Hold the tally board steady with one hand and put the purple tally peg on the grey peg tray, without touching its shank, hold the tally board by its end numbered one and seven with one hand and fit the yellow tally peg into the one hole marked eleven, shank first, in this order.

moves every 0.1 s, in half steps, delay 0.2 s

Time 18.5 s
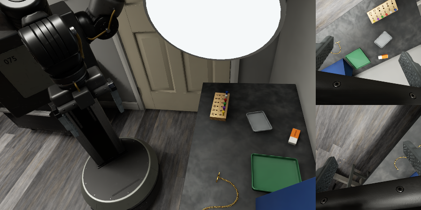C544 R448591334500600500587500549110e383511339 L525571386500600500587500549110e494498444

hold
R500506500 L500506500
R500520500e500518500 L500520500e500518500
R500536500e500536500 L500536500e500536500
R500546500e499546498 L500546500e503546501
R500548500e500546496 L500548500e505546502
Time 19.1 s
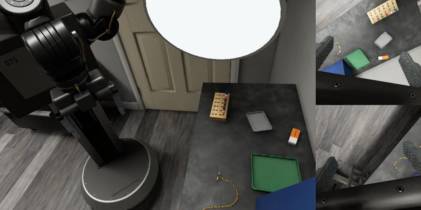C544 R448595334500600500587500549110e383512339 L525575387500600500587500549110e495499444

R500546500e499542498 L498544501e503542501
R498536501e499538503 L497534499e497538499
R498520501e498528505 L499520498e492528497
hold
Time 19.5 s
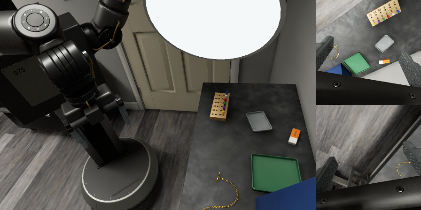C544 R449605334500600500587500549110e383522339 L525585387500600500587500549110e495509444

hold
hold
hold
hold
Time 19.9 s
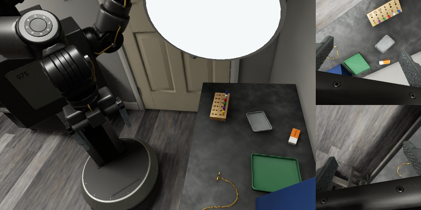C544 R448606334500600500587500549110e383526339 L525586386500600500587500549110e494512444

R503506503504506498500 L501506502500512500500
R507512508507512497500 L501514502500528500500
R512518514510518494500 L502524504500546500500e513512506
R518524518514522492496 L504532505500562500496e523520508
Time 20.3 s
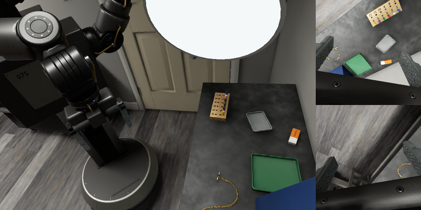C544 R449607335501600502588498547110e383526339 L525587387500600500590500543110e494513444

R524534523520530490500 L506538504500576500500e521518509
R528538527523534487497 L506542504500582500500e527524508
R529540529524538486500e489550440 L506542504500584500500e527524508
R531542528524540486500 L504542505500584500497e520520507
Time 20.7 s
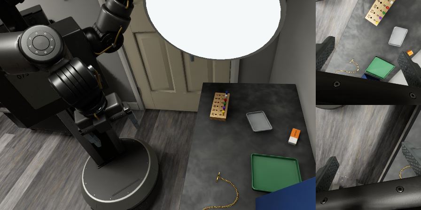C544 R454613339509599513595488528104e383533331 L526595388500600500600500494106e498516445

R532542530524540486500 L505542507500584500500e525526507
R532542530526540485496 L505544507499586498500e524526505
R533540528526540485500 L506546504499586498500
R533540528526540485497 L506546504500586500497
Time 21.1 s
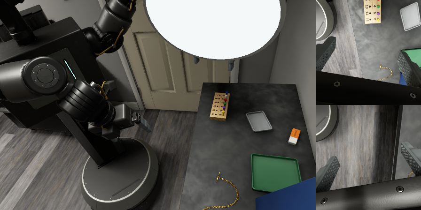C544 R461624347527592527596475491100e381549315 L528605389500600500571500429103e505523447

R533542528526540485500 L507544506500586500500
R532540526524540486500 L505544507500584500500
R532540526524540486500 L505546507500586500500
R532540526524540486496 L507548506500586500495
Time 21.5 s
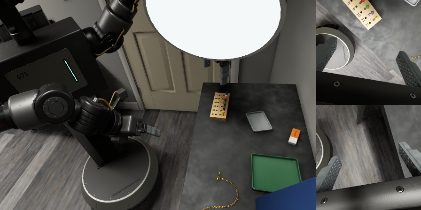C544 R468632352543584533587471461097e380561309 L529614390500600500522500402100e507525447

R532540526526540485500 L507548506500584500500
R532540526526540485500 L506548504499584498500
R531540524524540486500 L506546504497586499500
R531540524524540486495 L505548507500586500496
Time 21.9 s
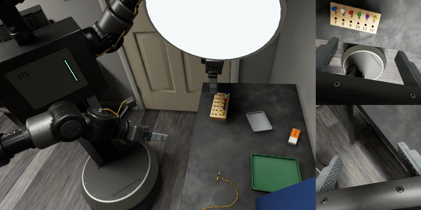C544 R475640358562572532567473431093e379578304 L530625391500600501458500409095e509527445

R531540524524538486500 L505550507500584500500
R531540522524540486500 L507550506500586500500
R529538518523538487500 L506548504500584500500
R526536517521536487497 L504548505500582500496
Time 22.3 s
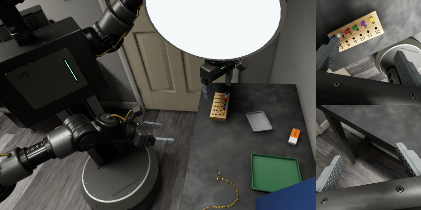C544 R482649363577559524541483410088e381597305 L531636392500600500411500454091e512531442

R522532517519530488500 L504544505498576501500
R518526512516524491500 L504538505498568501500
R512518508510518494500 L503528503499550498500
R507512508507512495500 L503518503500532500500
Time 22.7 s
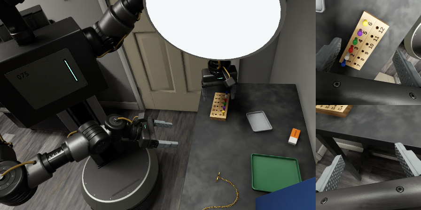C544 R488657366586550512516496401085e382614311 L533646393500600500401500512087e514534438

R503504503503506497500 L500508500500516500500
hold
hold
R500500500 L500498500
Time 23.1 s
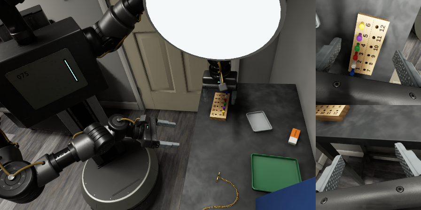C544 R489659367588547507508500400085e383620314 L533650394500600500406500533087e515536436

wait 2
L498516496500500500497
L500534494500500500495
L500550494
L500556496
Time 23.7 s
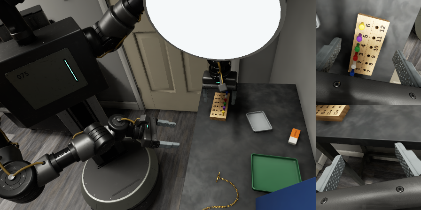C544 R489659367588547507508500400085e383620314 L533651393500600500406500533086e516537436

L499550498
L499536498
L500518500
L500504500500500500497
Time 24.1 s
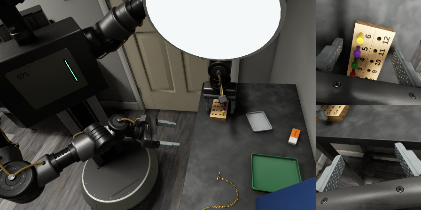C544 R490659367588547507508500400085e383620314 L533662392500600500406500533082e519544431

hold
L498498501500500500467
hold
hold
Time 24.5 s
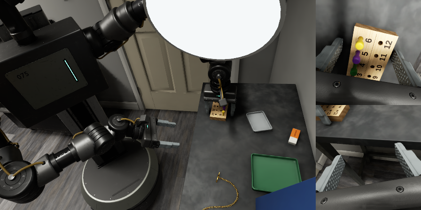C544 R489659367588547507508500400085e383620314 L533665392500600500405500533079e520546430

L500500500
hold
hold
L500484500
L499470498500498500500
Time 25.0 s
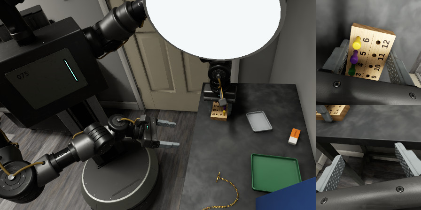C544 R489659367588547507508500400085e383620314 L533664392500600500405500533059e520546430

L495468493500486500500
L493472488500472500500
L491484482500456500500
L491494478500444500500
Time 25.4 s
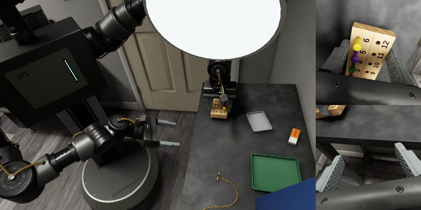C544 R489659367588547507508500400085e383620314 L533659391500600500403500526060e518543432

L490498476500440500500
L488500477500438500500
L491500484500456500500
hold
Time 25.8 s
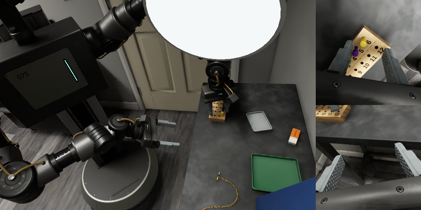C544 R489659367588547507508500400085e383620314 L531658387500600500401500484049e518543430

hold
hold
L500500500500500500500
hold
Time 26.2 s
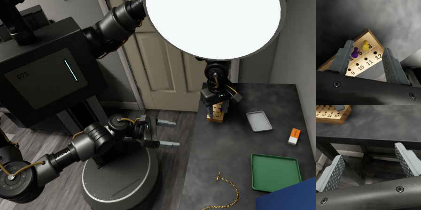C544 R489659367588547507508500400085e383620314 L530658385500600500404500471049e518544429

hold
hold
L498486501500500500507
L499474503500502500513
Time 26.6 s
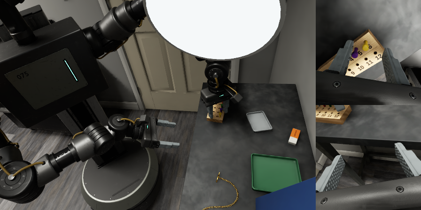C544 R489659367588547507508500400085e383620314 L530658385500600500404500471049e518544429

L499474507500516500500
L497484510500532500510
L498492512500546500500e504502520
L500498515500552500509e506508521
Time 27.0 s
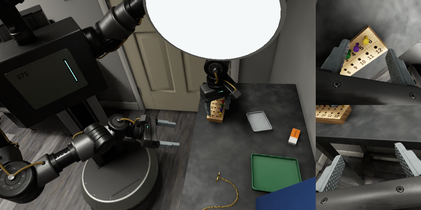C544 R489659367588547507508500400085e383620314 L530653386500600500402500479069e517541431

L500502515500556500500e502500516
L499502513500554500504
L498510512502542499500
L497520510502530499500
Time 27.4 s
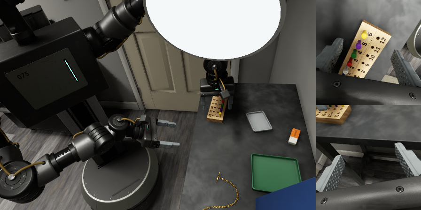C544 R490659367588547507508500400085e383620314 L530653389500600500402500519085e518541435

L499536507500516500500
L501548502498504501497
L501544502500500500500
L500530500
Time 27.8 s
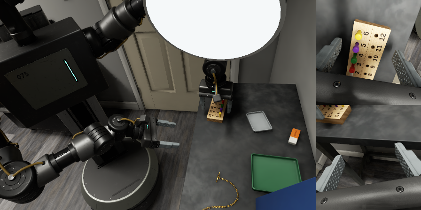C544 R489659367588547507508500400085e383620314 L529659391500600500407500537085e519543434

L499514498
L497504499500500500467
L498500501
hold
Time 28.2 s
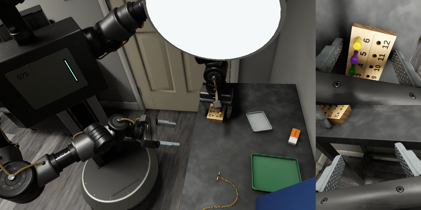C544 R489659367588547507508500400085e383620314 L530665391500600500407500537075e521547431

hold
hold
hold
L500484500
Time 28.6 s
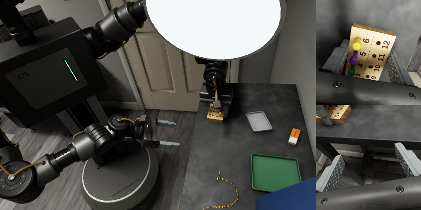C544 R489659367588547507508500400085e383620314 L530665391500600501407500537059e521547431

L499468498498496501500
L497466493500484500500
L495472489502470499500
L495482483500454500500
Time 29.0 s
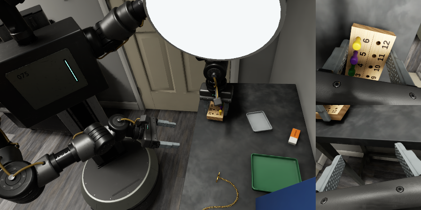C544 R490659367588547507508500400085e383620314 L529661390499600500406500535059e520545433

L494492481499444498500
L494498481500438500500
L493498477500438500500
L491498478500438500500
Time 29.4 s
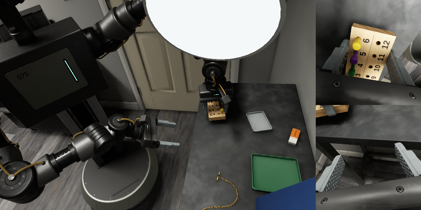C544 R489659367588547507508500400085e383620314 L528658387500600500400500499059e519544432

L491498478500438500500
L493498477500436500500
L494500479500438500500
L494500479500438500500
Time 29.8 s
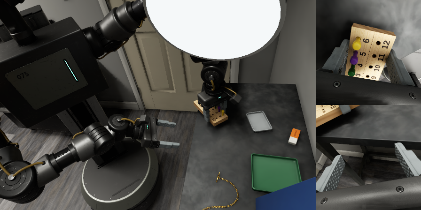C544 R489659367588547507508500400085e383620314 L527657382500600500412500453059e519546429

L493498477500438500500
L491498478502438499500
L492498480502436499500
L492500480500436500500
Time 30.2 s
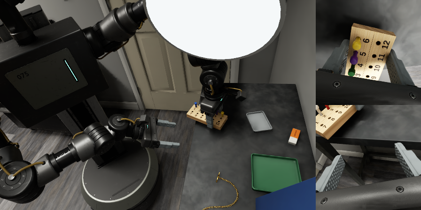C544 R489659367588547507508500400085e383620314 L525658377500600500444500417059e520547426

L492502481500440500500
L496502484500446500500
R500500500 L497504486500452500500
R509502501 L495512489500468500500
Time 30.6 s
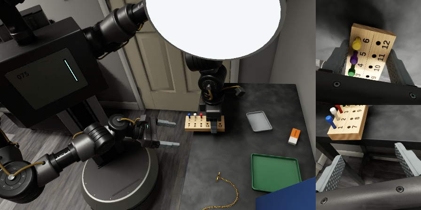C544 R489659367588547507508500400085e383620314 L524658373500600500487500401059e519549422

R520504503500500500497 L496522491500486500500
R534506504 L498528494500496500500
R543508504 L499526498
R543510504 L500514500
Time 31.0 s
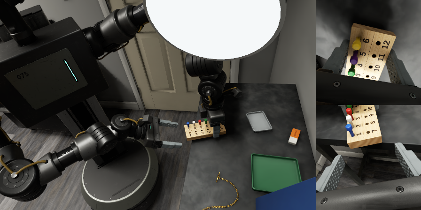C544 R493659367588547507508500400084e384620316 L523662370500600501507501400059e520552419

R541510505
R534506504 L498500501
R522504502500500500467
R511502500
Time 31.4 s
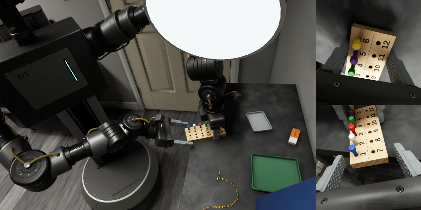C544 R503662369588547507508500400082e391620323 L523664370500600500507500400059e520554418

R503500501 L500498500
hold
hold
hold
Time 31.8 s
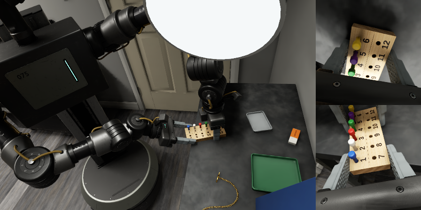C544 R504662369588547507508500400060e392620324 L523664370500600500507500400059e520554418

L498500501500498500513
hold
R500500500500502500500 L500500500500500500500
hold
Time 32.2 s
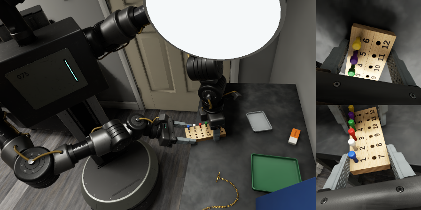C544 R504662369588547507508500400060e392620324 L523665370500600500508500400072e520554418

L500494500
L500482500
L499474503
L498472505e500488517
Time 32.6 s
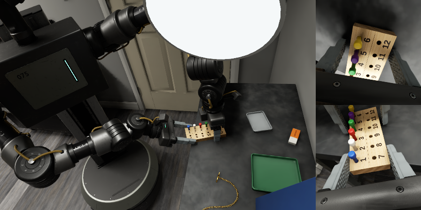C544 R504662369588547507508500400060e392620325 L523663370500600500508500400072e520553418

L497476510500500500496
L499486513
L498490516500500500474
L496494517
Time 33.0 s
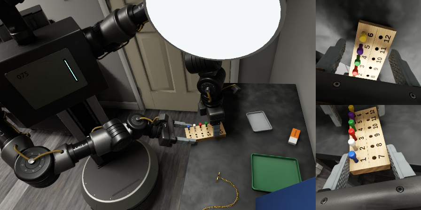C544 R504662369588547507508500400060e392620325 L523658372500600500508500400072e520551421

L497496514
hold
hold
hold
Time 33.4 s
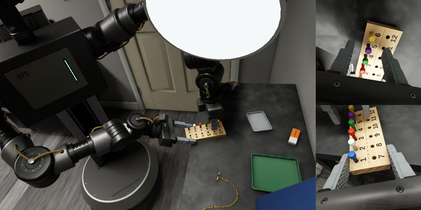C544 R504662369588547507508500400060e392620325 L523657375500600500508500400046e521550425

L501500497500500500460
L501500497500500500460
L502498499500500500460
L502498499500500500472
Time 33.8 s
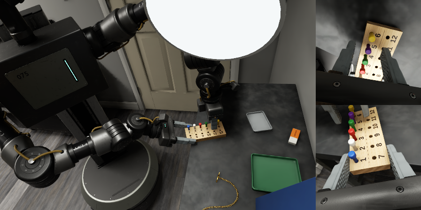C544 R504662369588547507508500400060e392620325 L523657375500600500508500400035e521550425

L500500500
hold
hold
hold
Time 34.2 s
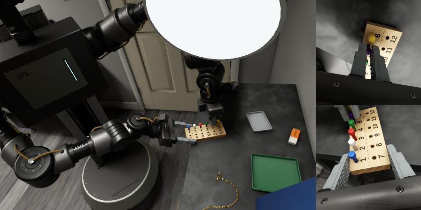C544 R504662369588547507508500400060e392620325 L523657375500600500508500400008e521550425

L500484500
L502468499
L506450500
L519444499
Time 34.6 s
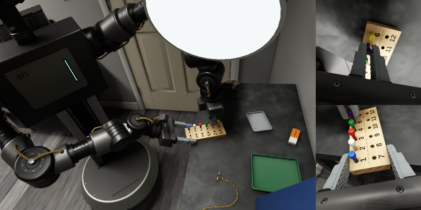C544 R504662369588547507508500400060e392620325 L523655375500600500508500400008e520549425

L554464500
L584492500
L601508500
L603510499
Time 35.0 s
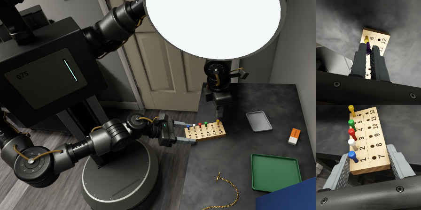C544 R504662369588547507508500400060e392620325 L534646375500600500508500400008e519545427

L600508501
L591508500
L575516500
L558526500
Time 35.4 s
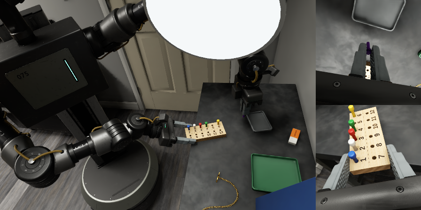C544 R504662369588547507508500400060e392620325 L553648375499600500508500400008e520549423

L539528499
L522526500
L508514499
L502504499
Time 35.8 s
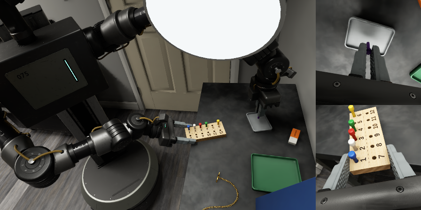C544 R504662369588547507508500400060e392620325 L565653375500600500508500400008e521556416

hold
hold
L500506500
L500512500
L500514500
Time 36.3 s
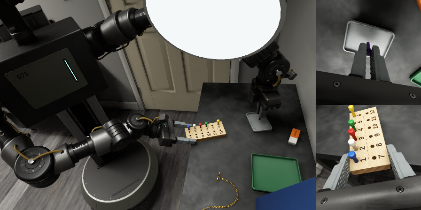C544 R504662369588547507508500400060e392620325 L565655375500600500508500400008e521558415

L500510500
L500506500
L498504501
hold
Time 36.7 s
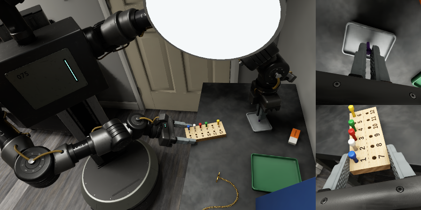C544 R504662369588547507508500400060e392620325 L565657375500600500508500400008e522560415

L499500498500500500523
hold
hold
hold
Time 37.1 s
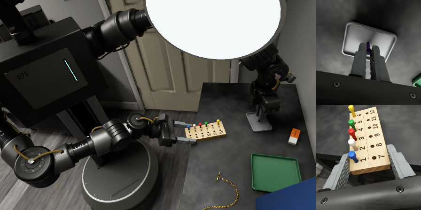C544 R504662369588547507508500400060e392620325 L565658375500600500508500400008e522560415

hold
hold
hold
hold
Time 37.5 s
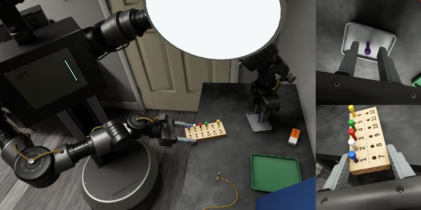C544 R504662369588547507508500400060e392620325 L565658375500600500508500400031e522560415

L500484500
L496468500
L472464500
L445468503
